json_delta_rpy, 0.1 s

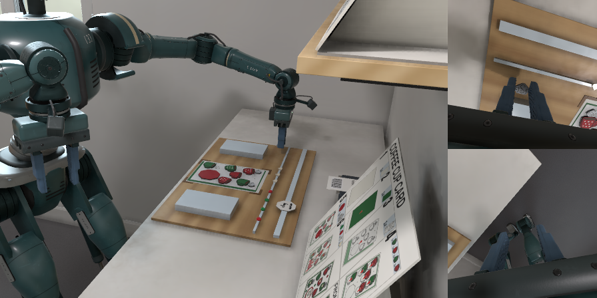R 350 -240 220, -1 0 -100, -34 -94 1, 45. L 436 545 50, 0 1 -100, 30 -96 -1, 22. Base. Camera 952 -687 588, -47 79 -39, 85 52 3

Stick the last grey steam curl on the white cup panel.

{"left": {"position": {"x": -10.4, "y": -20.6, "z": 0.8}, "rotation": {"roll": 0.2, "pitch": -0.1, "yaw": -1.0}, "grip": 0.15}}
